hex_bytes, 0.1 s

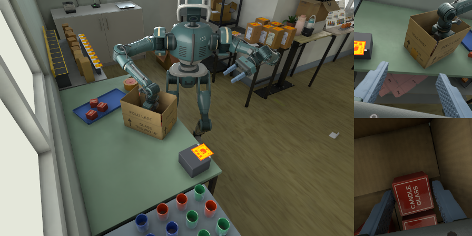R -158 830 986, -18 96 23, 44 -13 89, 55. L 281 553 952, -82 49 -28, -33 -1 95, 70. Base. Camera 880, 1 66 75, 100 -1 0

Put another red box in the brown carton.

84181E6E58008008008048008008008008008005DE800800800
